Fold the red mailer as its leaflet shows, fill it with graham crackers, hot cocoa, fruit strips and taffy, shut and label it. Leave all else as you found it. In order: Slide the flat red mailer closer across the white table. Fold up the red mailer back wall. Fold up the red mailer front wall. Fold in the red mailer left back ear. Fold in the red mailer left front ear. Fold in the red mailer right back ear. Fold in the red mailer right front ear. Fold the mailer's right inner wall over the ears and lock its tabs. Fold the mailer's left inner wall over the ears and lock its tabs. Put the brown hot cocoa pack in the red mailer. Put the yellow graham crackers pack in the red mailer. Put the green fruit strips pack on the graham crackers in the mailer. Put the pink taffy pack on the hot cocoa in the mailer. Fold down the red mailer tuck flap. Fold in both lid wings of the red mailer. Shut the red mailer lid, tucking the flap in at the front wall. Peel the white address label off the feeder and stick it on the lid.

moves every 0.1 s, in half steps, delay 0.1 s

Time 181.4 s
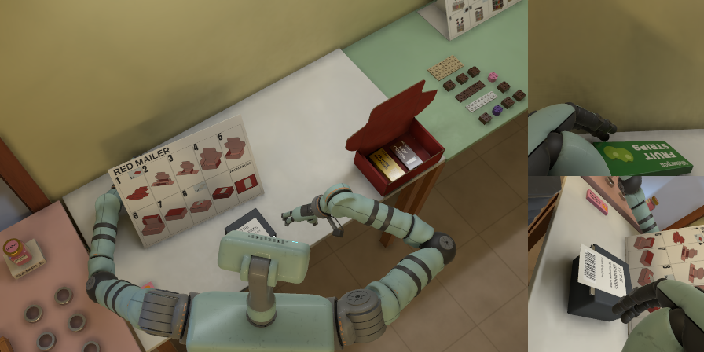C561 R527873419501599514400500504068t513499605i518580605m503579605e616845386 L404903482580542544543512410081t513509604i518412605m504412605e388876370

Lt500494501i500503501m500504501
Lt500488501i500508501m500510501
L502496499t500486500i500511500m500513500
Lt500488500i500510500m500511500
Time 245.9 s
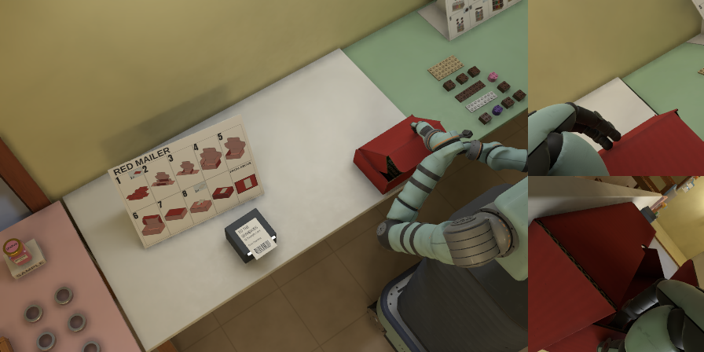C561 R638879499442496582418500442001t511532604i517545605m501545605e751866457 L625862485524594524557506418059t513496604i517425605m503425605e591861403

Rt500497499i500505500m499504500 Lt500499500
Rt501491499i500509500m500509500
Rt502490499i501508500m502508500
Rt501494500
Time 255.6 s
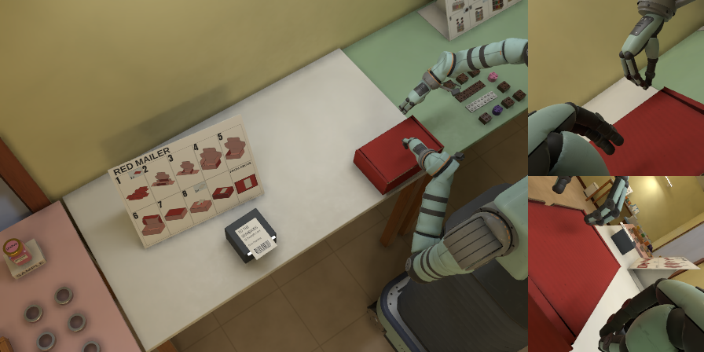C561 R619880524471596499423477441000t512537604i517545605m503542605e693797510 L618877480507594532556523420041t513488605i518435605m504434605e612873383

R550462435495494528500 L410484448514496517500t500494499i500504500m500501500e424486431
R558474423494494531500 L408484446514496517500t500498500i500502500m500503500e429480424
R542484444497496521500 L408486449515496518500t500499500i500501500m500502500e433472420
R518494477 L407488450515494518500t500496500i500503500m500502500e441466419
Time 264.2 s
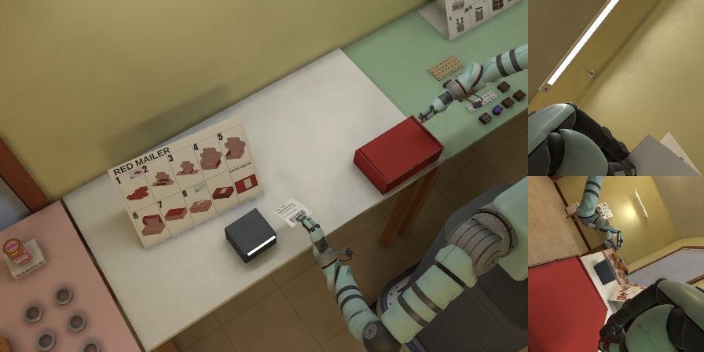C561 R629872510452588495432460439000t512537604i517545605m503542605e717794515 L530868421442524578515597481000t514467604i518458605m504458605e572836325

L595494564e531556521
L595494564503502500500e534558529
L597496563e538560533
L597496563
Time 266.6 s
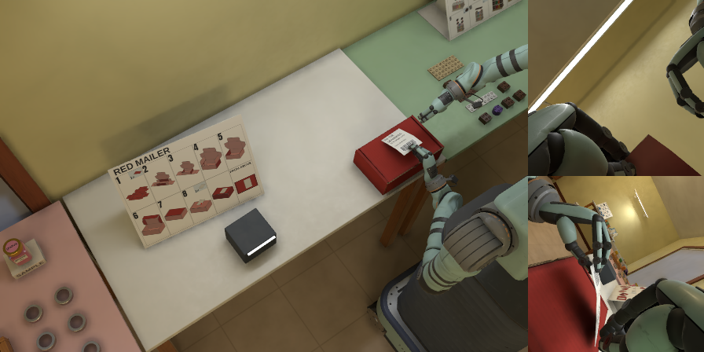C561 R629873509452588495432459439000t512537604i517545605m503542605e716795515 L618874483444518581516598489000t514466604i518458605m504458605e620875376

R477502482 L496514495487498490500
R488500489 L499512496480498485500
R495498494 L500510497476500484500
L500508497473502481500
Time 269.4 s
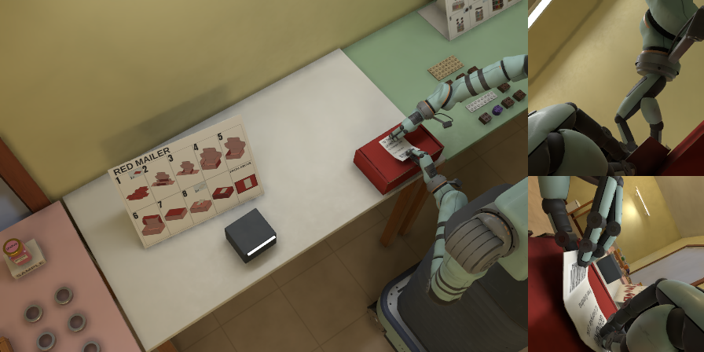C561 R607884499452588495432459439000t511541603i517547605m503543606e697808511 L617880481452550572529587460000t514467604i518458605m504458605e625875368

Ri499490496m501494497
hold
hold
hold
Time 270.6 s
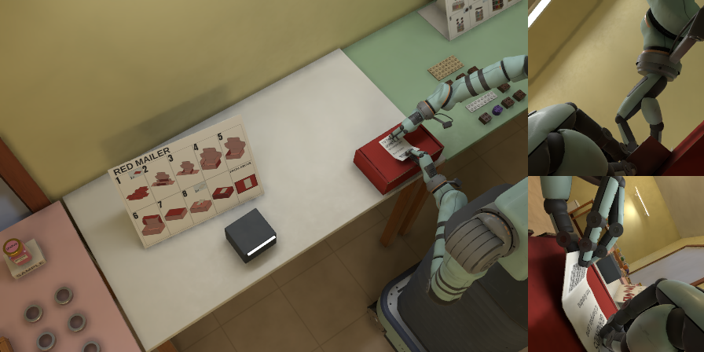C561 R607884499452587495432459439000t511542602i517546605m504543606e698808511 L617880481452550572529587460000t514467604i519459605m503458605e625875368

Lt500501500i500497501m500498500
Lt500501499i500496501m500497500
Lt500505499i500490501m499492500
Lt499511499i500485501m500488500
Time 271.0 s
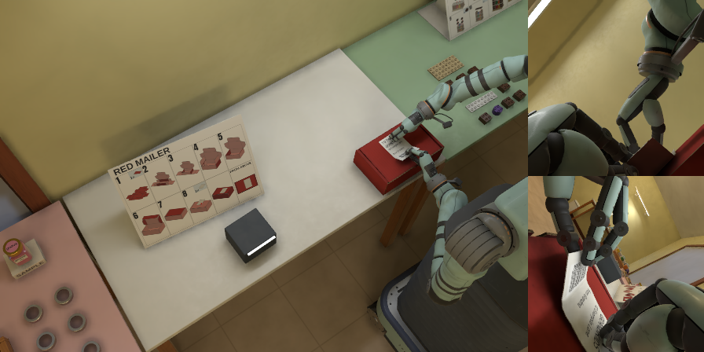C561 R607884499452587495432459439000t511542602i517546605m504543606e698808511 L617880481452550572529587460001t514470605i518458605m503456605e625875368

Lt499511499i500486500
L499498496t499510499i500493499
L502496490
L507494484t499503500m501500500
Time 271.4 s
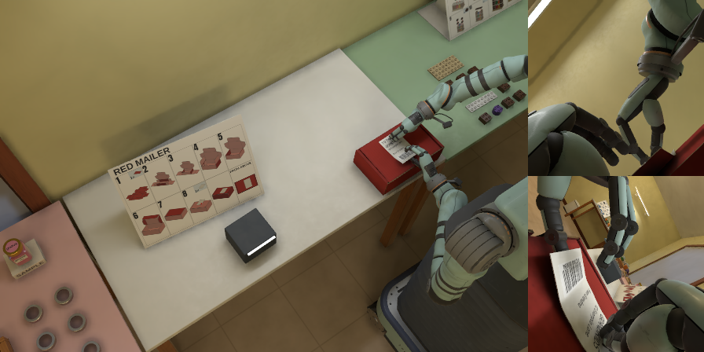C561 R607884499452587495432459439000t512542602i517546605m504543606e698808511 L617880482452550572529587460025t513482604i518444606m503445605e625875368

L512494480
L515492477t499500500
L516490476t499499500
L518488475t499498500
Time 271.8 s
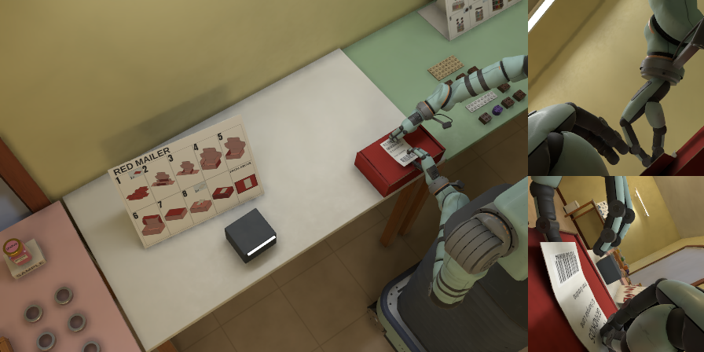C561 R607884498452587495432459439000t512543602i517547606m504543606e698808511 L619879478452549572529587460027t512484604i518444605m504445605e626875366

L516484469t500497500
L509480461t500497500
L488480458t501496500e490496459
L467480454t501496500e473494455
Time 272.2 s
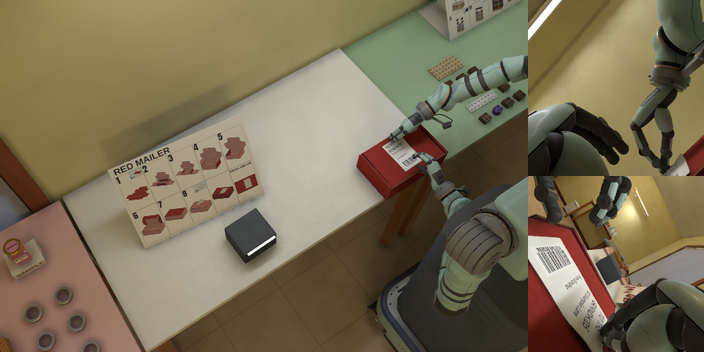C561 R607884498451587495432459439000t512543602i517547606m504543606e697809511 L621876472452550572529587460025t512482604i518444605m504445605e628874359

L449480451t500496500
L435480450
L423480455
L414482457
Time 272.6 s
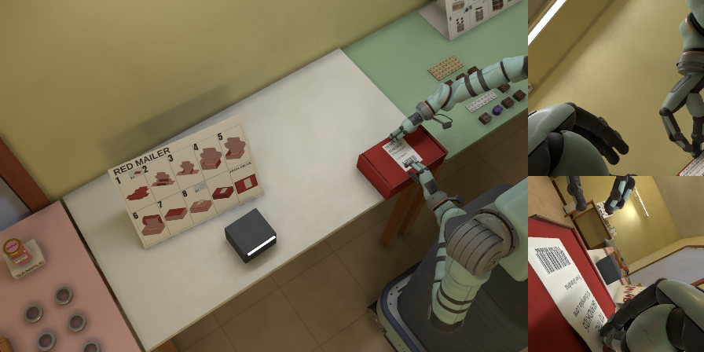C561 R607884498451587495432459439000t512543602i517547606m504543606e697809511 L611872462453550572529587459020t513478604i518444605m504445605e621872348

L409482459
L415482464
L448488478
hold
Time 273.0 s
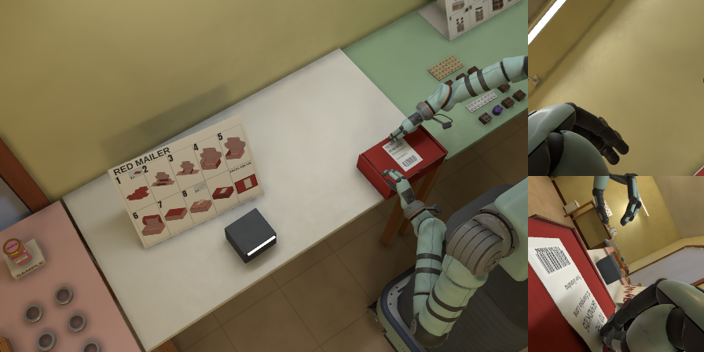C561 R607884498452587495432459439000t512543602i517547606m504543606e698809511 L592869453453550573529587459020t512477604i518444605m504445605e607867338

hold
L501498502
R501506502 L500498500
R503494500
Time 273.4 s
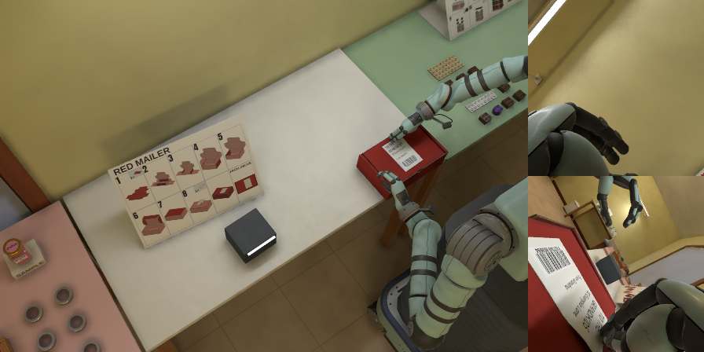C561 R607884498452587495432459439000t512543602i517547606m504543606e697809511 L590868452452550572529587460020t512477604i518444605m504445605e606866337

R506482495
R512474483
R518472469
R528478456
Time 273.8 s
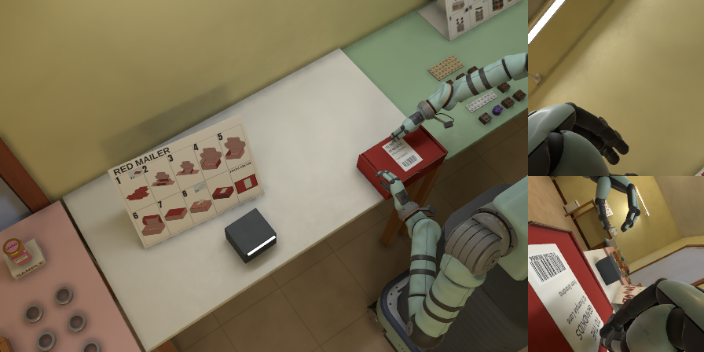C561 R608881497452588495432459439000t512541603i517546605m504542605e700806512 L590869452452550572529587460020t512477604i518444605m504445605e606866337

R533484446
R532490442500500500500
R532494445
R525504455t502505498i500492497m500496498
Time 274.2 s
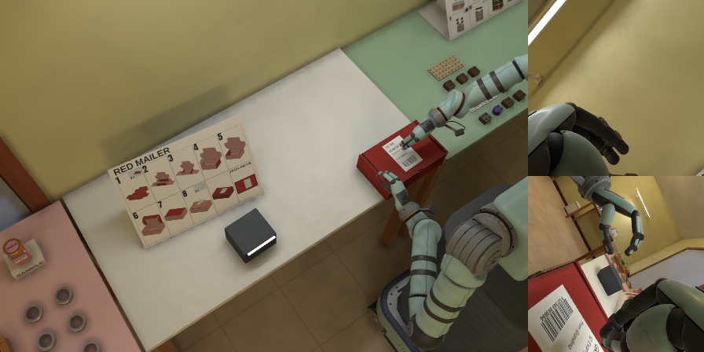C561 R614878486452588496431460440000t512541603i517546605m504542605e708806513 L590868452452550572529587460020t512477604i518444605m504445605e606866337

R520514468t501498500i500497499m500499499
R512520480t500498500
R507522489i500498500m500499500
R503520495t500499500
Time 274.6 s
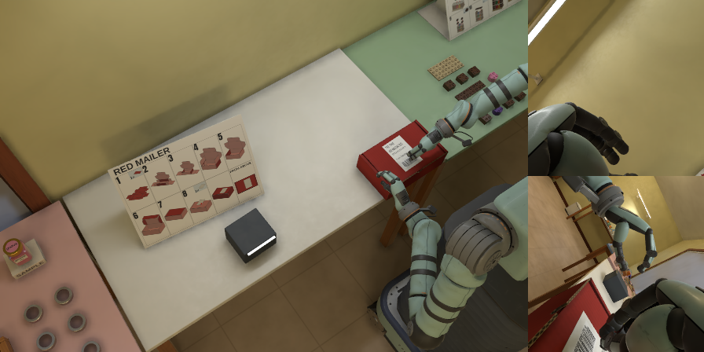C561 R618881479452588496431459440000t512539603i518546605m504542605e712811513 L590868452452550572529587460020t512477604i518444605m504445605e606866337

R503518497
R502510499i500498499
R500504500t501501499i500497498m500499499
R495504507t502505498i499493497m500497498
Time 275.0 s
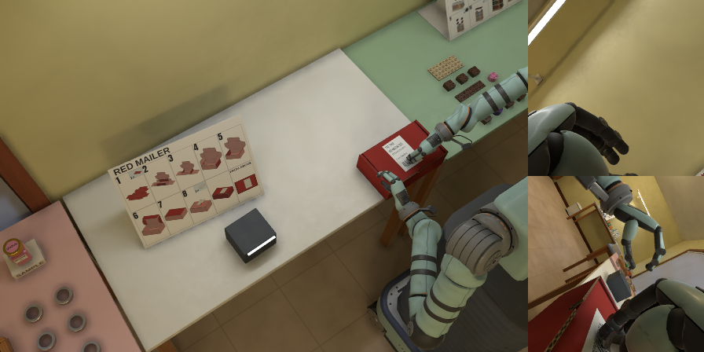C561 R619884479452587495432459439000t512540602i518546606m503542606e713814512 L590868452452550572529587460020t512477604i518444605m504445605e606866337

R491504510t502508497i499491497m500496498
R489502515m500496498
R490502516
R490504516i498491496
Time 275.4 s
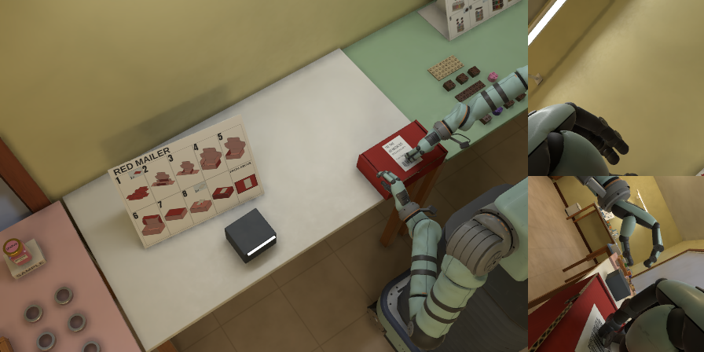C561 R617884480452587495432459439000t513541602i519546606m503541605e711813512 L590868452452550572529587460020t512477604i518444605m504445605e606866337

R490504516t502508497m501496498
R490504516
R490504516
R493504511
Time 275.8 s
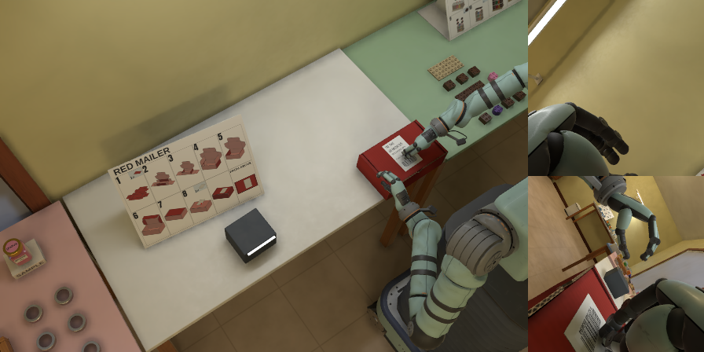C561 R615884483452587495432459439000t512542602i518546605m503541605e708812512 L590868452452550572529587460020t512477604i518444605m504445605e606866337

hold
hold
hold
R505488493
R513474481504502502500
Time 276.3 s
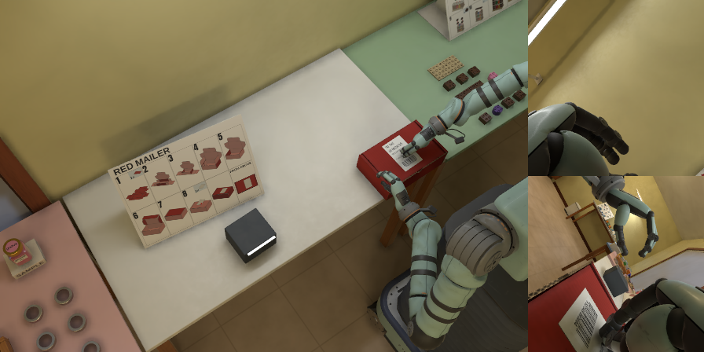C561 R615884484452587495432459439000t512542602i518546606m503541605e707812512 L590868452452550572529587460020t512477604i518444605m504445605e606866337

R526470465508500506500
R539474450512500508500
R547484438517500512500
R551496434519500513500
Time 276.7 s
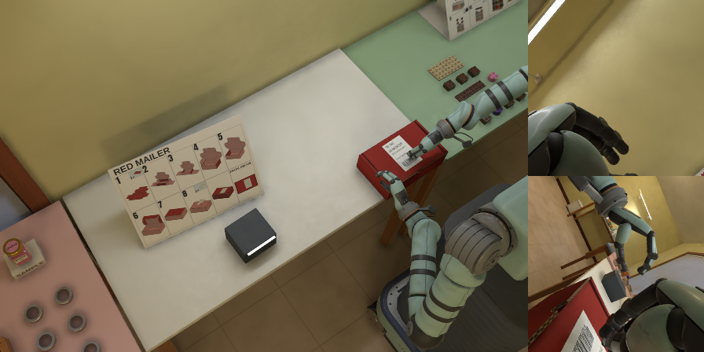C561 R619879478449586500433460438000t512541602i518546605m503541605e716814513 L590868452452550572529587460020t512477604i518444605m504445605e606866337

R544512443515500511500
R532528457509500508500
R519540473t501504498i499493497m501497498
R508544485501498502500t500498501i500498500m501500500
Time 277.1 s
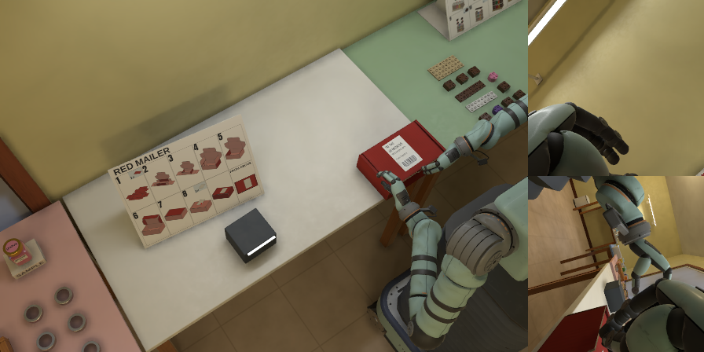C561 R628882466442581510436462433000t512541602i518546605m503541605e729828507 L590868452452550572529587460020t512477604i518444605m504445605e606866337

R500540497t500498501
R495532507500500500500t500498500
R492518512i500497499
R489508515m499499500
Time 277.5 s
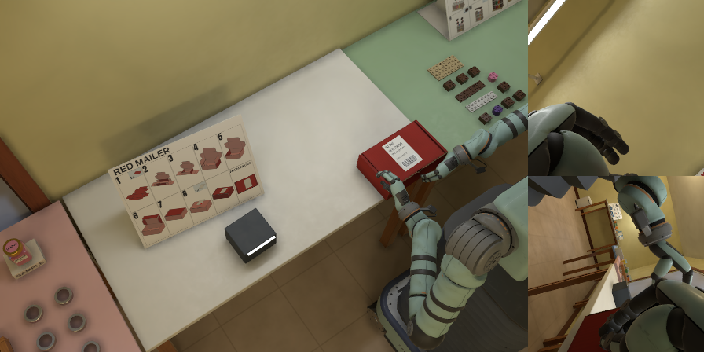C561 R629891466442581510436462433000t513539603i518546606m504541605e730835504 L590868452452550572529587460020t512477604i518444605m504445605e606866337

R487502519
R487500519
R487498519m500500499
R488498517
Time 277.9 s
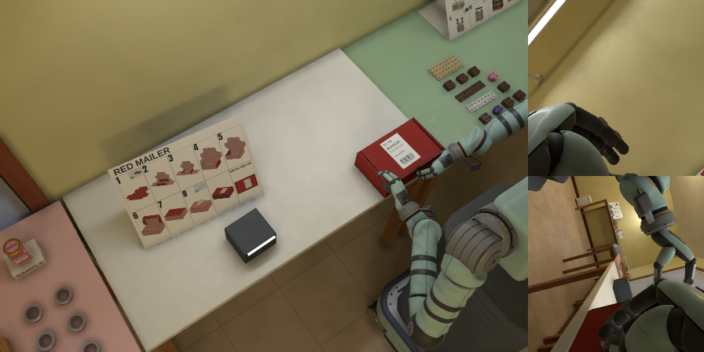C561 R626893470442581510436462433000t512538603i519545606m503540605e727834504 L590868452452550572529587460020t512477604i518444605m504445605e606866337

R493498511
hold
hold
hold
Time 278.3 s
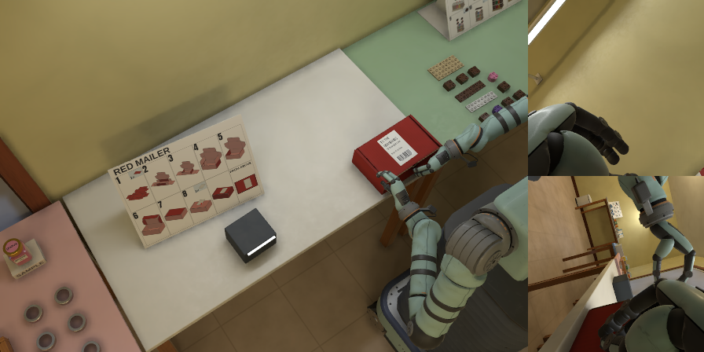C561 R624893472442581510436462433000t512539603i519545606m503541605e725832505 L590868452452550572529587460020t512477604i518444605m504445605e606866337

R511482491
R523464486 L497496497
R532448494 L494490492
R538436508i500499499 L488484489t500504500i500496500m500496500
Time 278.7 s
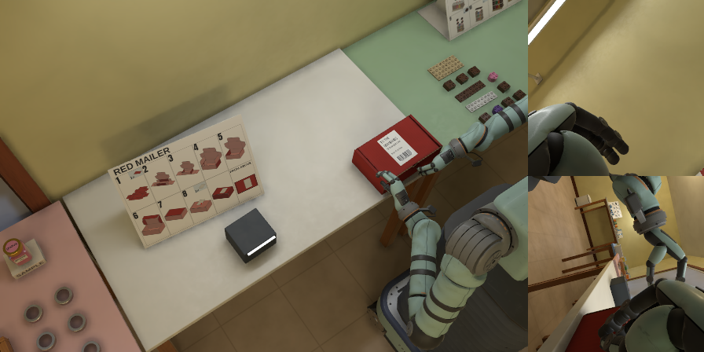C561 R627888471442581510436462433000t512539603i519545606m503541605e728831506 L589868452452550572529587460020t512477604i518444605m504445605e606866337

R544428521t500494501i500504500m500505501 L483482486t500509500i500491500m500490500
R548426533496500498500t500483502i500512501m499515502 L479480484t500509500i500491500
R551434549493500495500t500477501i500516500m499523502 L477478482
R555446563489500493500t500482501i499514500m501515500 L476478481
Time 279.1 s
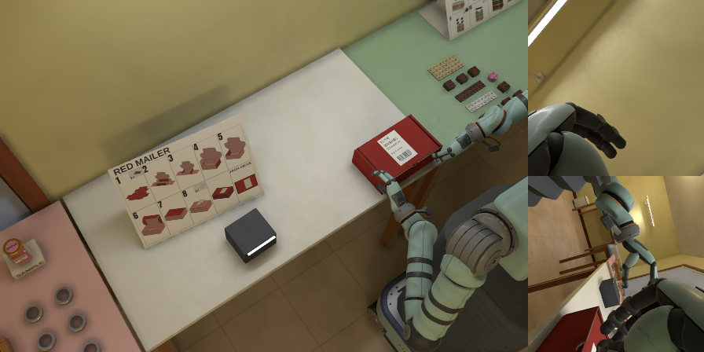C561 R637873477443582509436462434010t513529604i519553606m503550606e737816510 L585864449452550572529587459036t512485604i518436605m504436605e603864334

R557452575485500492500m501509499 L473480481
R558454579484498490500 L472478479
R559454581484498487500t500499500i500500499 L472478479
R556458573485500489500 L473480481
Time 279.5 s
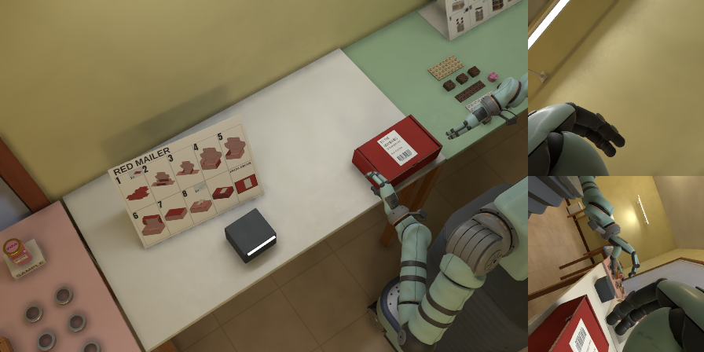C561 R650863493448585500433459437036t513515604i518563606m503563605e744792510 L579860445452550572529587459039t512486604i518435605m504435605e597860330

R536474546491500492500 L484488487
hold
hold
hold
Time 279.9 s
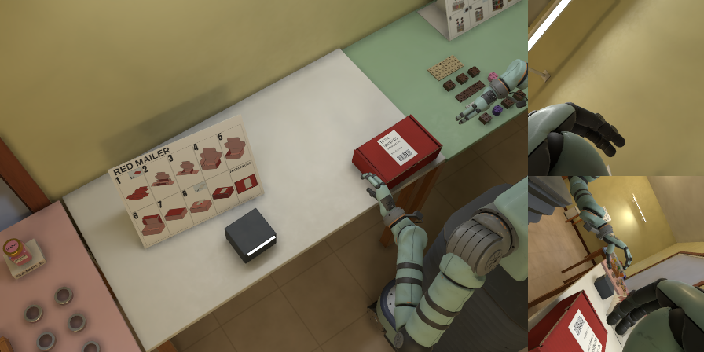C561 R657859500452587495432459440035t513515604i518563605m503563605e746782508 L576858443452550572529587459039t512486604i518435605m504435605e594857328

hold
hold
L503496497
L503498497
hold
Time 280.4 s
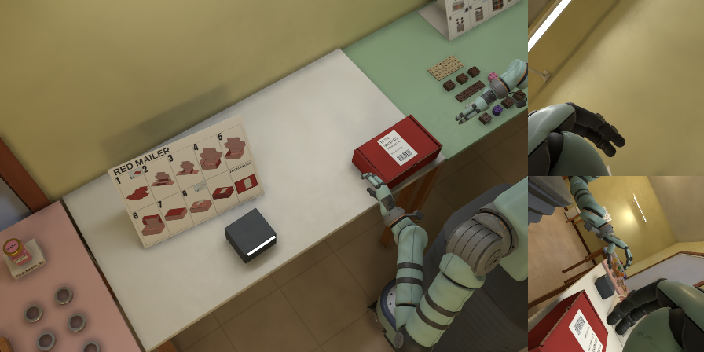C561 R656859500452588495431459440035t513515604i518563605m503563605e746782508 L577858443452550572529587460039t512486604i518435605m504435605e595857328

hold
hold
hold
hold
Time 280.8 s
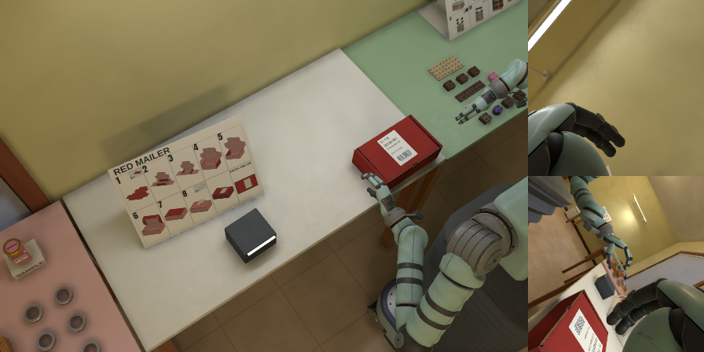C561 R656859501452588495431459440035t513515604i518563605m503563605e746782508 L577859443452550572529587460039t512486604i518435605m504435605e595857328

hold
hold
hold
hold
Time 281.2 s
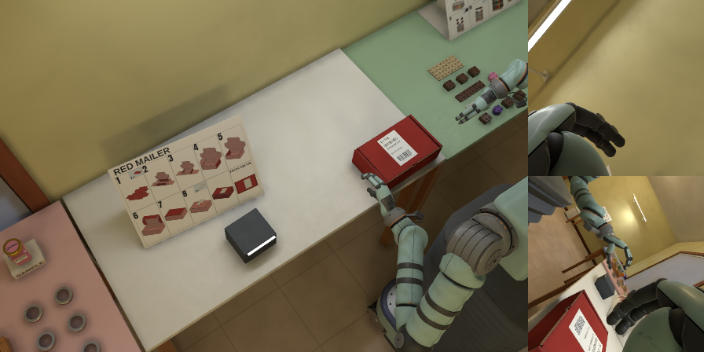C561 R656859500452588495431459440035t513515604i518563605m503563605e746782508 L577859443452550572529587460039t512486604i518435605m504435605e595857328

done
